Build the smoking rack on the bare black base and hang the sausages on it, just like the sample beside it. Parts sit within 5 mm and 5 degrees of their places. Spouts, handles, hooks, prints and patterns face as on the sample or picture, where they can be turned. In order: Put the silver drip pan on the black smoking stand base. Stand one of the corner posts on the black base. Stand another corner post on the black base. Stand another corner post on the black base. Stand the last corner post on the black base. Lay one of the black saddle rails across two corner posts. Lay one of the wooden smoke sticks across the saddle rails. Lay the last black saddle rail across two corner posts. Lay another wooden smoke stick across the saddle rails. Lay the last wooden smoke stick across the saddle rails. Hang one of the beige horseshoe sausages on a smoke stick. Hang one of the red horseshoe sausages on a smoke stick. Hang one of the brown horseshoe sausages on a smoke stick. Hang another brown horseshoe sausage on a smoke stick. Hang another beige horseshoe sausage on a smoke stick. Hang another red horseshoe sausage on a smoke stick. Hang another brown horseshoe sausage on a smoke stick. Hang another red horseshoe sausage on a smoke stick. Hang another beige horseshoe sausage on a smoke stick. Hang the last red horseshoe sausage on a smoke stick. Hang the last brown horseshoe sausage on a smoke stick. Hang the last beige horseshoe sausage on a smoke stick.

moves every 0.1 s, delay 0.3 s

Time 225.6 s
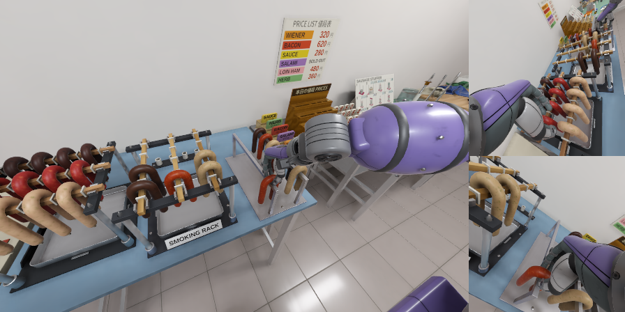C540 R529587330501600498464502593018t515530624i524562626m506563625r490540564e611528289 L368547287500600500461500408030t515476625i524431625m506431625r490460566e381524202

R500451500
R494454502r500501497e492481506
R484461504e484478515
R474463507e475478523
R465466508r500501499
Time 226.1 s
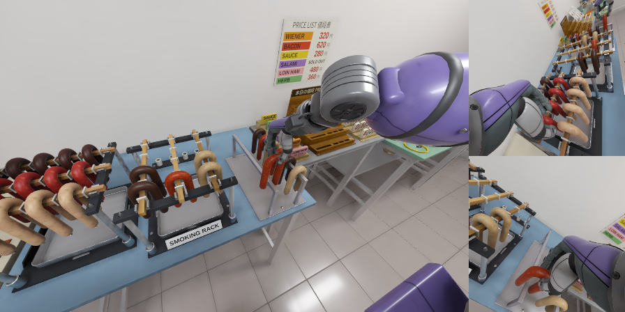C540 R529567331500600498464502593017t515529624i524562625m507562626r490540559e610524289 L368549287500600500461500408030t515476625i524431625m506431625r490460566e381524202

R461469508500499500500
R458468506500499500500
R457470503r500501499
R456472501500499500500e458473515
R453475498e456474512
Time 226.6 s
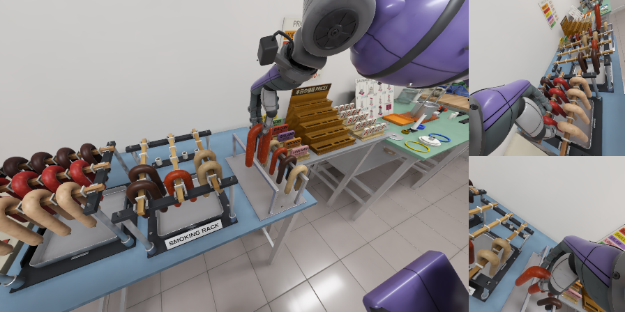C540 R514543334501600498463502593017t515529624i524561625m507562626r490542557e597510300 L368547287500600500461500408030t515476625i524431625m506431625r490460566e381524202

R452480494500499500500e455477509
R451487492499499500500e455482507
R450492491e455486506
R450500490500499501500e455489504
R451508490
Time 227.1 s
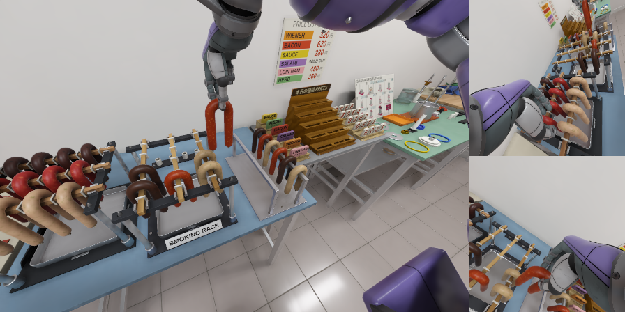C540 R490529333501600497462503592017t515529624i524561625m507562626r490543556e573496307 L368548287500600499461499408030t515476625i524431625m506431625r490460566e381524202

R460516492
R473523495
R487520498500499500500
R496510499
hold
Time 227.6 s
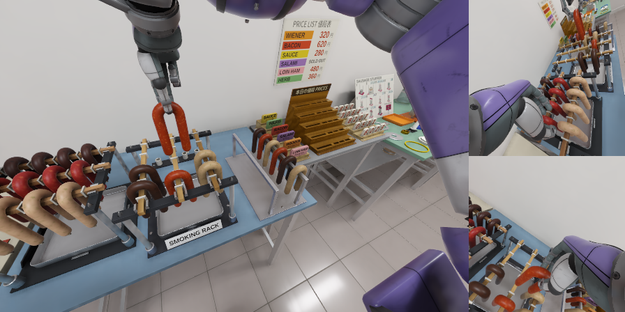C540 R464531328501600496461504592017t515529624i524561625m507562626r490543556e549492310 L368548287500600500461500408030t515476625i524431625m506431625r490460566e381524202

hold
hold
R500510501501501500500
R500520501501501499500
R500521501501500499500
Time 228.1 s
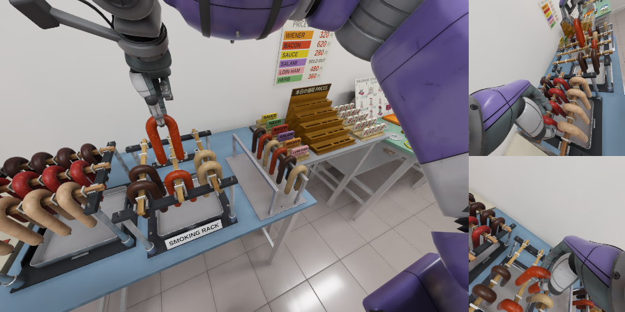C540 R461537327502600496460504591017t515529624i524561625m507562626r490543556e546494311 L368548287500600500461500408030t515476625i524431625m506431625r490460566e381524202

R499518500501500499500e498504502
R500523500e499504502
R500530500e498511505
R500538500e498516507
R500540500
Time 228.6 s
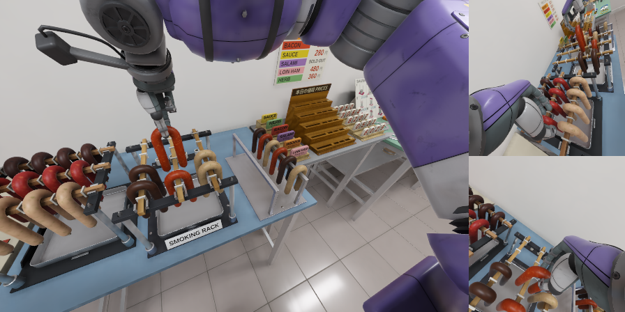C540 R460545327503600498461503592017t515529624i524561625m507562626r490543556e545496312 L368548287500600500461500408030t515476625i524431625m506431625r490460566e381524202

R500535500
R500528500
R500516500
hold
hold
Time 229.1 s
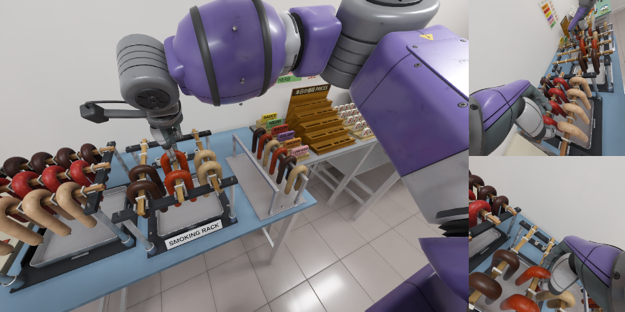C540 R460563327503600498461503592017t515529624i524561625m507562626r490543556e544504315 L368548287500600500461500408030t515476625i524431625m506431625r490460566e381524202

Rt501508498i500496499m499495498
Rt500503499i500499499m500498499
Rt500499500i500501500m500501500
Rt500499500m500502500
Rt500499500i500502500m500502500
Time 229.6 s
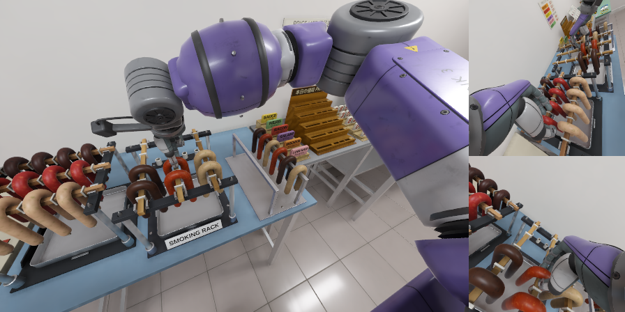C540 R460567327503600498461503592018t515529624i524562626m506562626r490543556e543506316 L368548287500600500461500408030t515476625i524431625m506431625r490460566e381524202

Rt500498500i500503500m500502500
Rt500495500i500506500m500506500r500499502
Rt500496500r500499505
Rt500499500r500499505
Rr500499506
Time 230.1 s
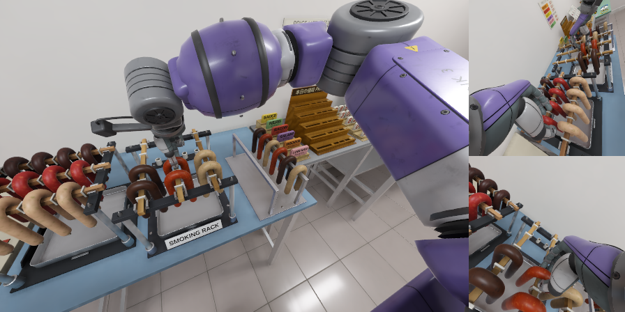C540 R460567327503600498461503592023t515527624i524564625m506565626r490543556e543506316 L368548287500600500461500408030t515476625i524431625m506431625r490460566e381524202

R500498500r500499505
R501488500r500499504
R502478502
R512476511r500500501e515488496
R523481521r500500501
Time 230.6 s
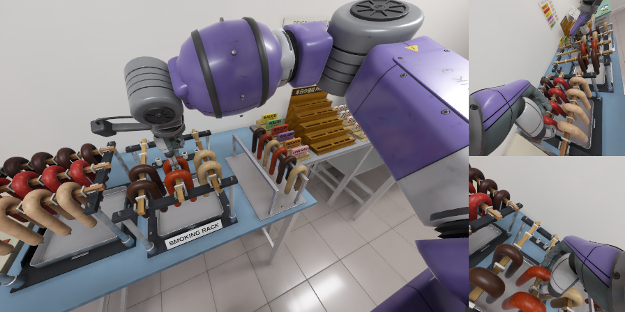C540 R460567327503600498461503592030t515524624i524569626m506570626r490541563e543506316 L368548287500600500461500408030t515476625i524431625m506431625r490460566e381524202

R532487531
R537495536499501500500
R537502537
R536508537499501501500e530511498
R535513537499501501500e528511497
